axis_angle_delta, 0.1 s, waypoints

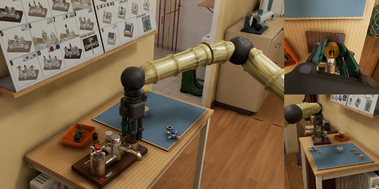R 827 -173 90, 0 0 -100, -79 61 0, 38. Base. Camera 577 797 781, 19 -87 -46, -97 -23 3

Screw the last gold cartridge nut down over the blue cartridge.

position: 0.0 0.0 0.0; rotation: 0.00 0.00 -1.00 48.8; gripper: 2.8
base: 0.1 0.0 0.0
